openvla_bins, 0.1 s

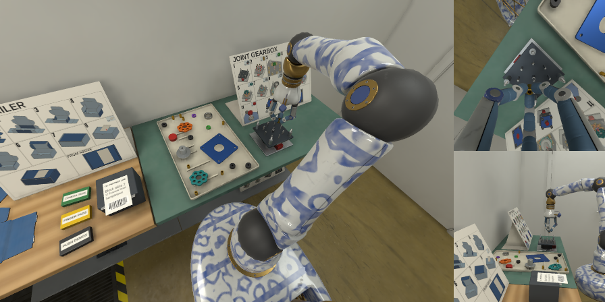R 202 -124 685, 0 61 79, -62 -62 48, 8, tips 0 -12 146, 11 6 147, -10 6 146. Base. Camera 613, 0 -60 -80

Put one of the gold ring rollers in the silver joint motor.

136 124 136 128 132 133 0 128 128 128 128 128 128 128 128 128 128 128 128
